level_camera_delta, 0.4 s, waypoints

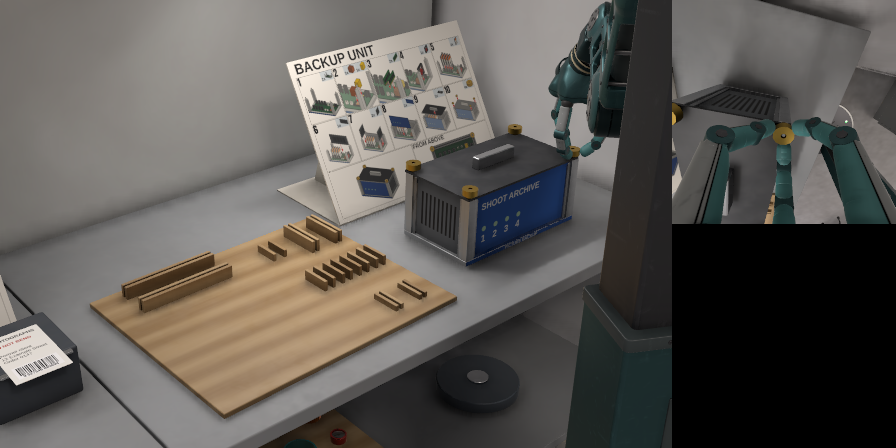R 405 674 1573, 0 100 -1, 35 -1 -94, 24, tips 0 -21 151, 17 10 151, -17 10 151. Base. Camera 816, 0 46 89, 100 1 0

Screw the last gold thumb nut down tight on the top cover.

R500501501500393501498t500501500i499499499m500499500
